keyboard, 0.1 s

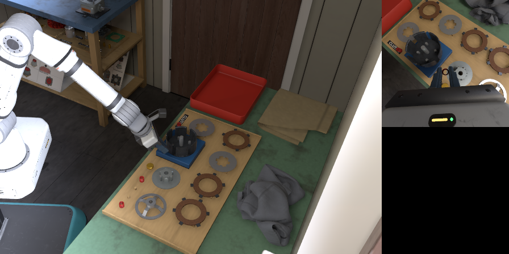R -42 1069 1037, 52 84 16, 30 0 -95, 16. Base. Camera 1188, 3 68 73, 100 -5 0

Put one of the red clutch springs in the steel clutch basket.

> d16 r6 w17 x5
